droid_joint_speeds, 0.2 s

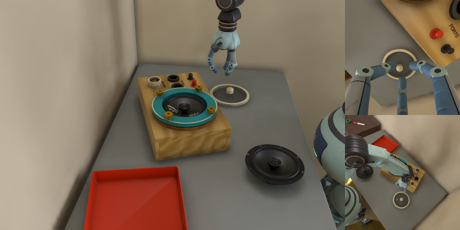R joints 18 25 109 2 42 25, 443 -148 145, 0 -1 -100, 71 -70 0, 33, tips 0 -25 147, 21 12 146, -21 12 146. Torso joints 318. Base. Camera 318 918 688, 23 -78 -58, -96 -28 1

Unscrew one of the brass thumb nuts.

[-0.25, -0.10, -0.15, -0.03, 0.25, 2.35, 0.76, 0.000, 0.000, 0.000, 0.000, 0.000, 0.000, 0.000, 0.000, 0.000, 0.000, 0.000, 0.000, 0.00]
